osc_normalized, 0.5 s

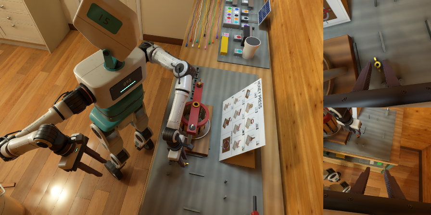R 369 -354 323, 42 27 -87, 55 -84 0, 44. L 546 -15 62, 28 13 -95, 42 -91 0, 34. Base. Camera 765 -428 1178, -39 43 -81, 74 67 0

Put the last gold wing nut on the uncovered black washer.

[0.000, 0.000, 0.000, 0.000, 0.000, 0.000, 0.31, -0.003, 0.004, -0.177, -0.001, -0.001, 0.014, 0.47, 0.000, 0.000, 0.000]
